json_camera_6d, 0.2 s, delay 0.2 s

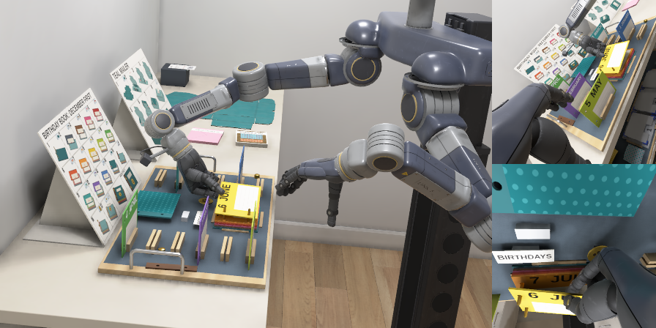R -67 77 1835, 82 43 -37, -6 71 70, 0, tips 14 38 124, 17 51 126, 6 45 63, -10 43 56, -22 42 51. L 130 82 1455, -25 83 49, 68 51 -52, 96, tips 15 12 123, 21 -106 124, 4 -106 125, -13 -107 122, -28 -104 102. Base. Camera 763, 7 -94 -34
{"right": {"position": [-0.067, 0.077, 1.835], "rotation": [-0.570, 0.552, -0.609, -0.058, 0.712, 0.700], "gripper": 0.000, "thumb": [0.014, 0.038, 0.124], "index": [0.017, 0.051, 0.126], "middle": [0.006, 0.045, 0.063], "ring": [-0.010, 0.043, 0.056], "little": [-0.022, 0.042, 0.051]}, "left": {"position": [0.130, 0.082, 1.455], "rotation": [0.689, -0.200, 0.697, 0.679, 0.515, -0.524], "gripper": 0.096, "thumb": [0.015, 0.012, 0.123], "index": [0.021, -0.106, 0.124], "middle": [0.004, -0.106, 0.125], "ring": [-0.013, -0.107, 0.122], "little": [-0.028, -0.104, 0.102]}, "base": [0.000, 0.000, 0.000]}

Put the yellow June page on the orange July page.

{"right": {"position": [-0.083, 0.064, 1.857], "rotation": [-0.607, 0.484, -0.631, -0.181, 0.689, 0.702], "gripper": 0.009, "thumb": [0.015, 0.026, 0.124], "index": [0.015, 0.067, 0.125], "middle": [0.006, 0.044, 0.068], "ring": [-0.010, 0.041, 0.059], "little": [-0.021, 0.040, 0.055]}, "left": {"position": [0.130, 0.082, 1.455], "rotation": [0.689, -0.199, 0.697, 0.679, 0.514, -0.524], "gripper": 0.096, "thumb": [0.015, 0.012, 0.123], "index": [0.021, -0.106, 0.124], "middle": [0.004, -0.106, 0.125], "ring": [-0.013, -0.107, 0.122], "little": [-0.028, -0.104, 0.102]}, "base": [0.000, 0.000, 0.000]}
